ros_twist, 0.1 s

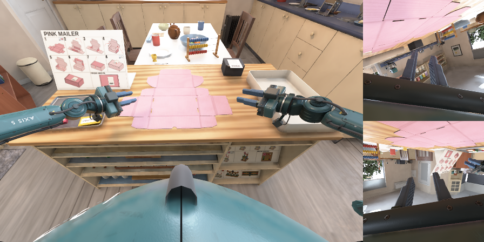R 531 -239 949, 66 70 -27, -75 62 -25, 37. L 572 215 910, 72 -61 -33, 67 49 55, 25. Base. Head 0 48. Camera 108 0 1273, 67 0 -74, 0 -100 0

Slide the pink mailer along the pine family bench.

right_twist: {linear: {x: 0.035, y: 0.116, z: -0.083}, angular: {x: -1.25, y: -0.86, z: 0.74}}
right_gripper: {position: 0.033}
left_twist: {linear: {x: 0.000, y: -0.058, z: -0.067}, angular: {x: 1.18, y: -0.53, z: -0.71}}
left_gripper: {position: 0.021}
cmd_vel: {linear: {x: 0.000, y: 0.000}, angular: {z: 0.00}}
head: {pan: 0.00, tilt: 0.00}
